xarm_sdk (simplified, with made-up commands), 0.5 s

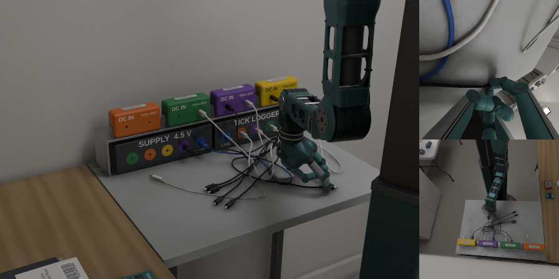R 173 -177 831, -52 -34 -79, -67 -42 62, 21, tips 0 30 106, 10 6 151, -13 7 153. Base. Camera -411 1004 1563, 57 -70 -43, -77 -63 0
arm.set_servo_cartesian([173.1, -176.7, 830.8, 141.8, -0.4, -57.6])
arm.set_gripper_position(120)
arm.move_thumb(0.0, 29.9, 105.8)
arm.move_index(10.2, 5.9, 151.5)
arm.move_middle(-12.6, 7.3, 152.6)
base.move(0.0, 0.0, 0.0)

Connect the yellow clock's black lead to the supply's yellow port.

arm.set_servo_cartesian([196.1, -169.0, 871.0, 140.7, -0.2, -41.7])
arm.set_gripper_position(32)
arm.move_thumb(0.0, 29.8, 105.8)
arm.move_index(-2.2, -1.2, 144.2)
arm.move_middle(6.4, -4.1, 141.1)
